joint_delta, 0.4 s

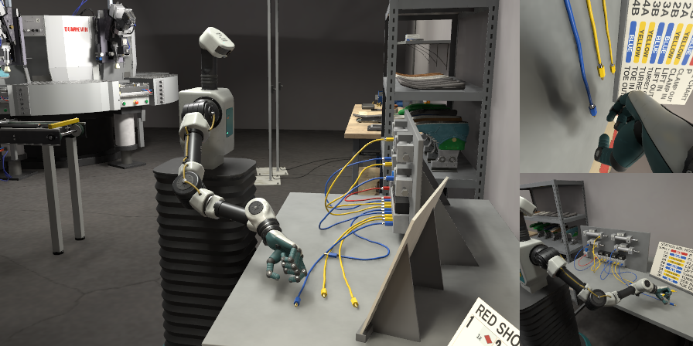R joints 10 50 67 5 -37 -14, 446 -736 52, -3 -79 -62, 100 1 -6, 12, tips 17 28 106, 17 66 108, 7 44 74, -10 40 66, -21 39 59. Torso joints 373. Base. Camera 730 -2037 651, -25 94 -22, 97 25 -1

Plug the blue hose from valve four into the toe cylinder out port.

R494502510496494507501t500500500i500500500m500500500r500500500l500500500 B504460526
